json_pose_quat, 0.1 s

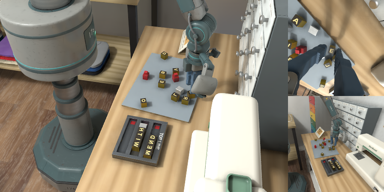R 576 -239 817, 0 0 -100, 29 -96 0, 28. Camera 489 -1059 1581, -8 71 -70, 100 9 -2
{"arm": {"position": [0.576, -0.239, 0.817], "rotation": [0.001, 0.989, 0.146, 0.002], "gripper": 0.028}}

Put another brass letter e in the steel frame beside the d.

{"arm": {"position": [0.577, -0.237, 0.800], "rotation": [0.000, 0.989, 0.150, 0.002], "gripper": 0.024}}
